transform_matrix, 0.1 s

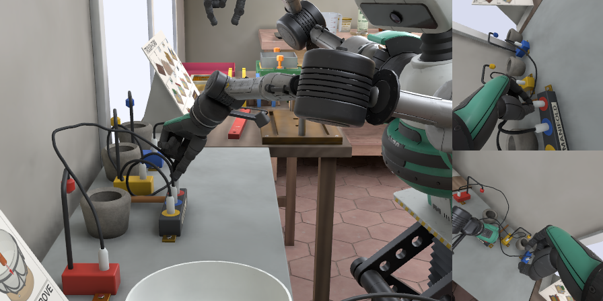R 415 -263 1223, 0 0 -100, 100 2 0, 16, tips 15 25 124, 16 68 126, 6 44 74, -10 41 66, -21 39 60. L 533 -156 931, 41 10 -91, -22 98 0, 0, tips 15 -41 125, 16 -57 126, 6 -44 70, -10 -41 62, -21 -39 56. Base. Camera 615 994 1343, -15 -94 -30, -99 16 -1
right matrix: -0.016 1.000 0.003 0.415 1.000 0.016 -0.004 -0.263 -0.004 0.003 -1.000 1.223; gripper: 0.016; thumb: 0.015 0.025 0.124; index: 0.016 0.068 0.126; middle: 0.006 0.044 0.074; ring: -0.010 0.041 0.066; little: -0.021 0.039 0.060
left matrix: -0.884 -0.218 0.413 0.533 -0.196 0.976 0.096 -0.156 -0.424 0.004 -0.906 0.931; gripper: 0.000; thumb: 0.015 -0.041 0.125; index: 0.016 -0.057 0.126; middle: 0.006 -0.044 0.070; ring: -0.010 -0.041 0.062; little: -0.021 -0.039 0.056
base: 0.000 0.000 0.000

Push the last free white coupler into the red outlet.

right matrix: -0.015 1.000 0.003 0.415 1.000 0.016 -0.005 -0.262 -0.005 0.003 -1.000 1.222; gripper: 0.015; index: 0.015 0.068 0.125; middle: 0.006 0.044 0.075; ring: -0.010 0.040 0.065
left matrix: -0.884 -0.218 0.413 0.532 -0.196 0.976 0.095 -0.155 -0.424 0.003 -0.906 0.933; thumb: 0.016 -0.050 0.122; index: 0.017 -0.048 0.123; middle: 0.006 -0.044 0.069; ring: -0.010 -0.041 0.061; little: -0.021 -0.040 0.055
